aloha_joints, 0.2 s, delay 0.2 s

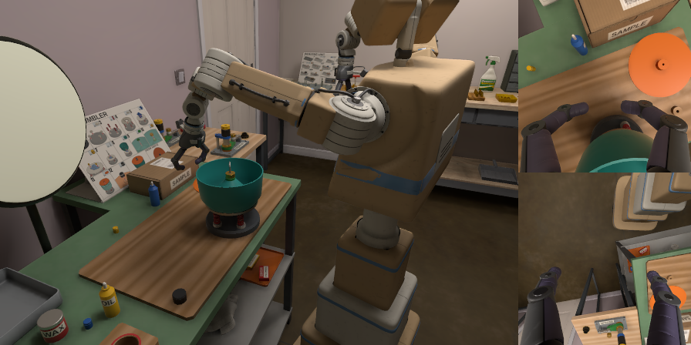R joints -23 137 37 121 -68 38 64, 317 -351 1156, 0 0 -100, 0 100 0, 126, tips 0 -74 146, 0 74 147. L joints 109 15 -127 66 -54 16 -129, 575 231 1027, 30 -3 -95, -9 -100 0, 42, tips 0 30 130, 0 -29 130. Torso joints 577. Base. Camera -222 863 1495, 56 -70 -45, -79 -62 -1
[1.904, 0.260, -2.217, 1.154, -0.948, 0.274, -2.251, 0.34, 0.000, 0.030, 0.130, 0.000, -0.029, 0.130, -0.395, 2.396, 0.647, 2.111, -1.189, 0.658, 1.110, 1.00, 0.000, -0.074, 0.146, 0.000, 0.074, 0.147, 0.577, 0.000, 0.000, 0.000]

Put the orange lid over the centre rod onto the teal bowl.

[1.831, 0.238, -2.225, 1.089, -0.897, 0.214, -2.221, 0.34, 0.000, 0.030, 0.130, 0.000, -0.029, 0.130, -0.394, 2.396, 0.647, 2.112, -1.189, 0.658, 1.110, 1.00, 0.000, -0.074, 0.146, 0.000, 0.074, 0.147, 0.578, 0.000, 0.000, 0.000]
